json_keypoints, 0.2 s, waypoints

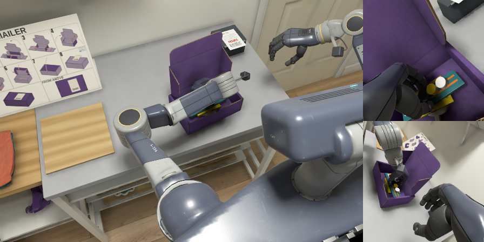R 486 -275 1016, 15 21 -97, 58 77 26, 39, tips 15 19 124, 21 74 125, 4 73 125, -12 74 122, -27 76 109. L 536 -34 847, 0 0 -100, -99 -14 0, 34, tips 15 -21 124, 21 -69 125, 4 -70 125, -13 -69 122, -28 -66 109. Base. Camera -72 270 1715, 53 -17 -83, -34 -94 -2
{"right": {"points": [467.7, -299.6, 1132.2, 469.1, -297.6, 1008.6, 503.4, -252.0, 1023.9], "thumb": [15.2, 19.4, 124.0], "index": [21.1, 73.8, 125.2], "middle": [4.1, 73.1, 124.8], "ring": [-12.4, 74.0, 121.8], "little": [-27.2, 75.9, 109.0]}, "left": {"points": [535.8, -34.5, 966.9, 509.3, -38.2, 846.9, 562.5, -30.6, 847.0], "thumb": [15.1, -20.7, 124.3], "index": [21.0, -68.6, 125.2], "middle": [3.6, -70.5, 125.4], "ring": [-12.9, -69.5, 121.8], "little": [-28.0, -66.2, 109.5]}, "base": [0.0, 0.0, 0.000]}

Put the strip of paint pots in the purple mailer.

{"right": {"points": [467.6, -298.4, 1132.6, 471.1, -293.8, 1009.9, 501.3, -253.6, 1023.3], "thumb": [15.1, 20.7, 124.0], "index": [21.1, 73.5, 125.2], "middle": [3.3, 73.9, 124.8], "ring": [-12.4, 73.8, 121.8], "little": [-27.2, 75.7, 109.0]}, "left": {"points": [535.7, -34.6, 967.0, 505.3, -38.9, 847.0, 566.7, -30.1, 847.1], "thumb": [15.1, -17.7, 124.3], "index": [21.0, -72.4, 125.1], "middle": [3.6, -74.4, 125.4], "ring": [-12.9, -74.3, 121.8], "little": [-28.0, -76.2, 109.5]}, "base": [0.2, 0.0, 0.000]}
